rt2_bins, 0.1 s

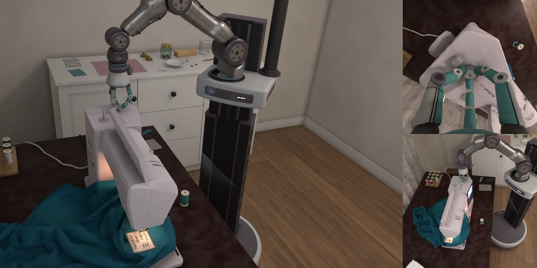R 385 -280 320, 0 0 -100, 45 89 0, 14, tips 0 -13 122, 12 7 122, -12 7 122. Camera 1460 361 898, -84 -26 -48, -34 94 8

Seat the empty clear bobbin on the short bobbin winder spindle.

0 128 128 129 128 128 128 255 128 122 131 135 132 133 121 132 133
